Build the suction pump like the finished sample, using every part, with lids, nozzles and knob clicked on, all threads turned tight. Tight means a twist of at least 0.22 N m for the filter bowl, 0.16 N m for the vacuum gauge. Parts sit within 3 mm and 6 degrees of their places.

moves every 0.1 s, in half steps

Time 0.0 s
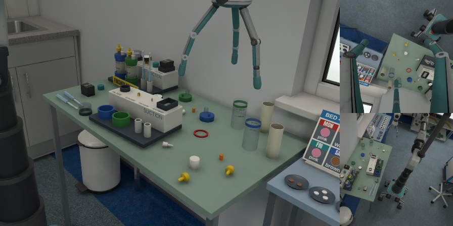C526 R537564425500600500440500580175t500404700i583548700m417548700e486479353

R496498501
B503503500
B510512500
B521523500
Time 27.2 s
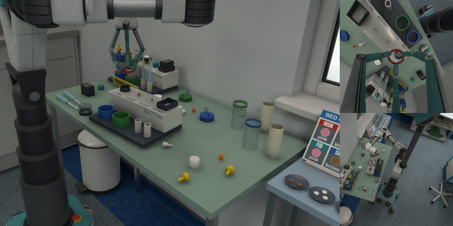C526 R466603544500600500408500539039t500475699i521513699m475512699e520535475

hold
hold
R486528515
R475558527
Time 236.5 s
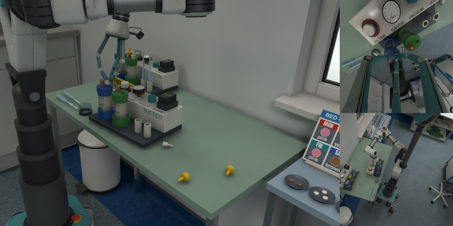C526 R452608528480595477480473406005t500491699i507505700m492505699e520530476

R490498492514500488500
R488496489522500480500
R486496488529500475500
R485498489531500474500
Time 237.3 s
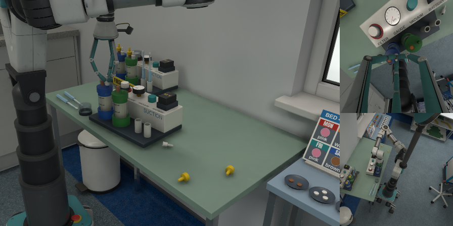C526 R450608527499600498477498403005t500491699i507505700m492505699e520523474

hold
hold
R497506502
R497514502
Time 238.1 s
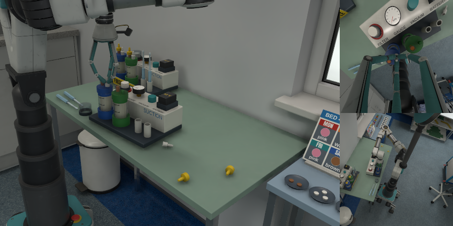C526 R450610527500600500477500403005t500492698i507506699m492506699e520523475

R498528501i485490495m513491495
R498520501
R497512500
R497506500
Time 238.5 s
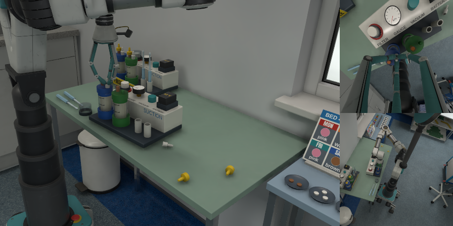C526 R450611527500600500477500403005t500492698i507506699m492506698e520524475

R498500501
R498496501
hold
R496498501
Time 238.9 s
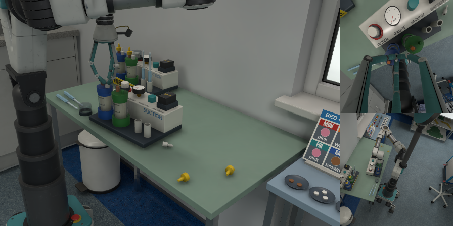C526 R451610527500600499478499403005t500492699i506505699m491506699e520524475

R496498501
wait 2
Rt500505498i493495497m507496497
Rt500501500i500500501m500501500
Rt500499500i501501500m499501500
Rt500499500i501501500m499501500
Rt500498500i502501500m498501500
Rt500497500i502501500m498501500
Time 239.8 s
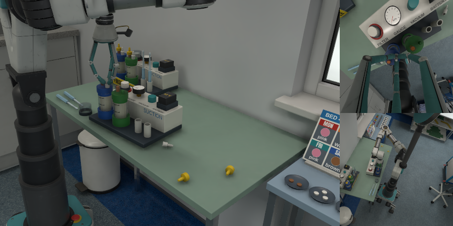C526 R450610527500600499477499403010t500489699i508506700m489507699e520524475

Rt500493500i508504500m494503500
Ri509504500m496502500
Ri505502500
Ri501500500
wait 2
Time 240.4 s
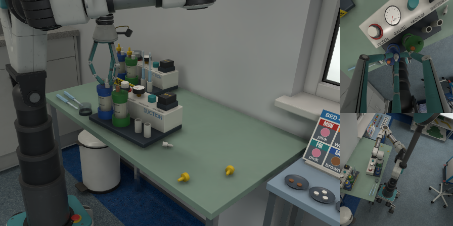C526 R450610527500600499477499403023t500482699i516510700m485509699e520524475

R505468497t500497500i502501500m498501500
R518442487500502500500
R553436463500508503500
R586456435499514506500m499500500e497500310
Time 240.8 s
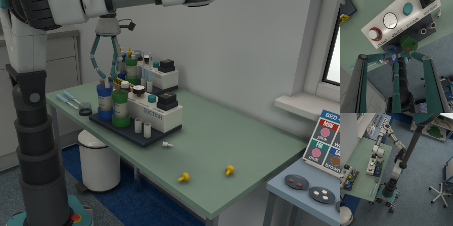C526 R455603524499600499476499403028t500480699i517511700m483510699e520521469

R616488414500520510500e481530262
R631514401501524512500e456544251
R634530399499526513500
R637538400499526513500
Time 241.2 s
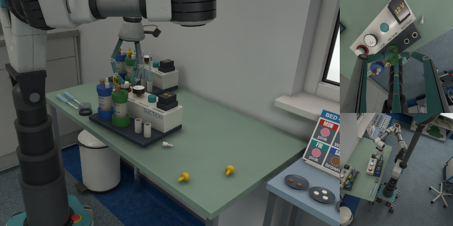C526 R475605510492600500464497407028t500480699i518511700m483510700e516526433

R636540401498528514500
R634546402498528514500
R626560405496526512500e424530380
R615580410498524511500
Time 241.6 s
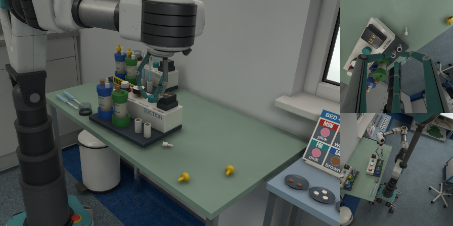C526 R493611497485599501453493412028t500480699i518511700m483510700e504534408

R590608426499520508500
R558630443499516506500
R526630465
R503612481
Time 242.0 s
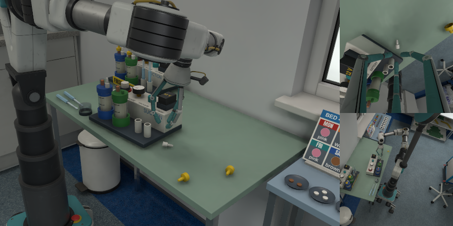C526 R504632486480598502445490417028t500480699i518511700m483510700e498537402

R494576492499502498500
R492544499
hold
R496506501
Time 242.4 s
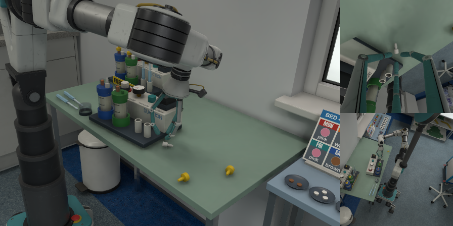C526 R504640486480598502444490418028t500480699i518511700m483510700e499539403

hold
hold
hold
R496510501500498500500
R493520500
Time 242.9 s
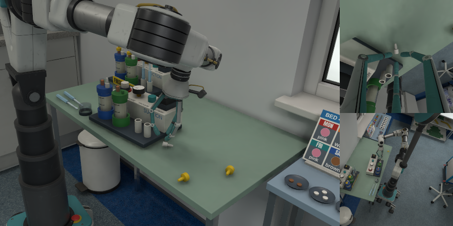C526 R503640486480598502444490417028t500480699i518511700m483510700e499539403

R490530500500496500500
R488534501
R488534501500496500500
R488532501
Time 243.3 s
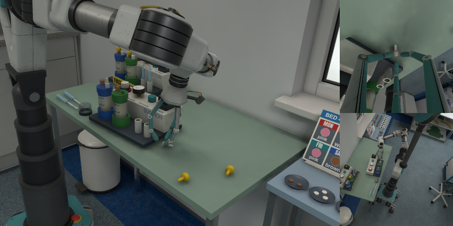C526 R502645485480598501446490417028t500480699i518511700m483510700e500541404

R491524501
hold
hold
hold
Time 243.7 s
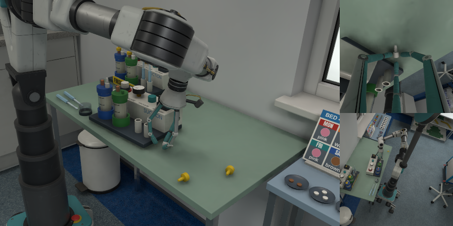C526 R502649486480598501446490416028t500480699i518511700m483510700e501542405

hold
Rt500503501i497498501
Rt500506499i493495498
Rt500507499i493495498
Rt500508498i493496498
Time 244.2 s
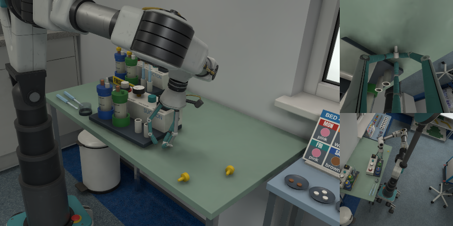C526 R502649486480598501446490416021t500485699i512508699m483510700e501542405

Rt500507498i493495497
Rt500507498
Rt500505498i495493497
hold
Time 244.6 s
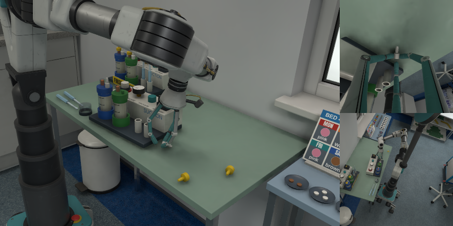C526 R502649486480598501446490416019t500486698i510509698m483510700e501542405

Ri497493498
hold
hold
R500466500499496498500
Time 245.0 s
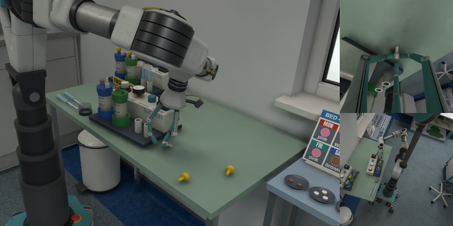C526 R502648486480598501446490416019t500486698i511509698m483510700e501542405

R502438499500490497500
R497422500505466494500
R487428499510440490500
R477440499514420488500
